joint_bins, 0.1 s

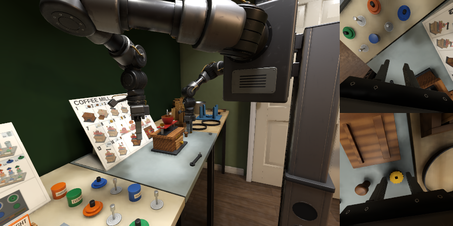R joints 85 30 -124 91 -54 -4 -40, 510 -272 869, 0 0 -100, 19 -98 0, 51. L joints 106 47 -119 129 -69 -3 39, 409 310 1032, 0 0 -100, 77 -64 0, 38. Torso joints 854. Base. Camera -33 698 1227, 58 -79 -19, -81 -59 -4

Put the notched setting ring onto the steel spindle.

128 128 128 128 128 128 128 119 128 128 128 128 128 128 128 88 128 128 128 128
